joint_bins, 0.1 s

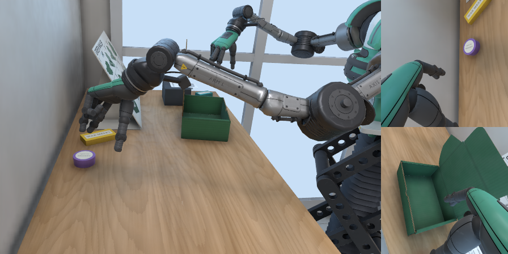R joints 62 42 -47 96 83 -78 -23, 516 -121 189, -1 -1 -100, 42 91 -1, 96, tips 15 -12 123, 23 105 125, 6 106 125, -10 40 67, -21 39 60. L joints 53 45 -16 62 47 -64 -44, 643 512 156, 18 39 -90, -90 43 1, 96, tips 15 12 123, 23 -104 125, 6 -107 126, -10 -40 66, -21 -39 60. Torso joints 308. Base. Camera 313 1027 454, 24 -88 -41, -95 -30 8

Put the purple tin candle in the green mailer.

128 129 128 129 128 128 129 254 128 128 128 128 128 128 128 128 128 128 128 128 128 128 128 127 129 128 129 128 128 129 255 128 128 128 128 128 128 128 128 128 128 128 128 128 128 128 128 138 128 121
